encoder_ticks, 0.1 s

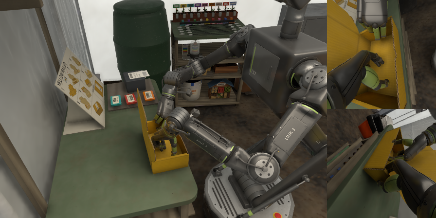R joints 41 32 -49 106 52 -65 -46, 507 -75 810, 50 -9 -86, 4 100 -8, 5, tips 16 41 123, 23 61 124, 6 61 124, -10 43 56, -22 41 51. L joints 48 24 -46 91 56 -83 -17, 502 78 804, -5 17 -98, -46 87 17, 50, tips 15 -14 124, 24 -80 126, 7 -79 125, -10 -40 66, -21 -39 60. Torso joints 359. Base. Camera 639 728 1504, -15 -79 -59, -98 22 -3
2517,2413,1494,3249,2635,1312,1520,5,16,41,123,23,61,124,6,61,124,-10,43,56,-22,41,51,2594,2316,1521,3087,2686,1103,1859,50,15,-14,124,24,-80,126,7,-79,125,-10,-40,66,-21,-39,60,359,0,0,2048

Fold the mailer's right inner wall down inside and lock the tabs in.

2520,2411,1494,3248,2635,1309,1522,7,16,39,123,23,63,124,6,63,124,-10,43,56,-22,41,51,2588,2315,1512,3075,2675,1106,1854,50,15,-15,124,23,-80,126,7,-79,125,-10,-40,66,-21,-39,60,359,0,0,2048
